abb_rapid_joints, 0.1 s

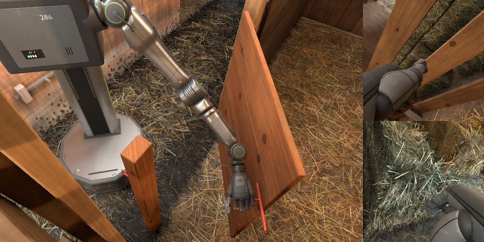R joints 56 70 112 75 -115 37, 570 -450 1289, 0 0 -100, 100 0 0, 114, tips 18 -13 147, 25 124 148, 5 125 149, -15 125 145, -33 123 122. L joints 21 39 35 114 -30 -102, 690 664 653, 44 12 -89, -88 27 -39, 0, tips 65 -119 93, 27 -61 80, 6 -61 84, -14 -58 82, -34 -55 83. Torso joints 731. Camera 936 312 1710, -57 15 -81, 20 98 4
T_ROB_R: MoveAbsJ [56.5,70.3,111.6,75.4,-114.6,36.9], vmax, fine, tool0;
T_ROB_R: g_MoveTo 114.2;
T_ROB_R: Set_thumb [17.7,-12.6,147.0];
T_ROB_R: Set_index [25.1,124.1,148.4];
T_ROB_R: Set_middle [4.7,124.6,149.1];
T_ROB_R: Set_ring [-14.9,125.1,144.7];
T_ROB_R: Set_little [-33.4,122.9,122.4];
T_ROB_L: MoveAbsJ [20.9,39.5,35.4,114.1,-30.3,-101.5], vmax, fine, tool0;
T_ROB_L: g_MoveTo 0.0;
T_ROB_L: Set_thumb [64.6,-118.8,92.8];
T_ROB_L: Set_index [26.7,-61.0,80.4];
T_ROB_L: Set_middle [5.9,-61.0,84.2];
T_ROB_L: Set_ring [-14.4,-57.9,81.7];
T_ROB_L: Set_little [-34.1,-55.3,83.1];
Set_torso [731.4];

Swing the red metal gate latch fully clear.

T_ROB_R: MoveAbsJ [56.2,71.0,111.8,76.0,-114.0,37.1], vmax, fine, tool0;
T_ROB_L: MoveAbsJ [15.7,40.5,49.3,104.2,-22.2,-83.8], vmax, fine, tool0;
T_ROB_L: Set_thumb [64.8,-118.4,93.0];
T_ROB_L: Set_index [26.7,-61.0,77.4];
T_ROB_L: Set_middle [5.9,-61.0,81.2];
T_ROB_L: Set_ring [-14.4,-57.9,79.7];
T_ROB_L: Set_little [-34.5,-54.5,81.8];
